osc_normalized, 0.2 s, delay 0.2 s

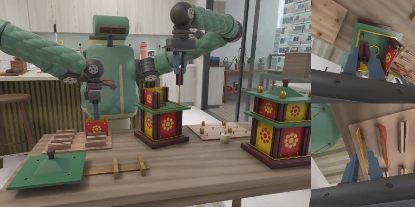R 516 -105 846, 0 0 -100, 100 -6 0, 20. L 675 218 1051, -1 0 -100, 24 -97 0, 20. Camera 1490 -108 1115, -94 26 -22, 27 96 1

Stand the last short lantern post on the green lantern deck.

[0.000, -0.002, -0.033, 0.000, 0.000, 0.000, 0.64, -0.002, -0.003, -0.198, 0.000, 0.000, 0.000, 0.99]
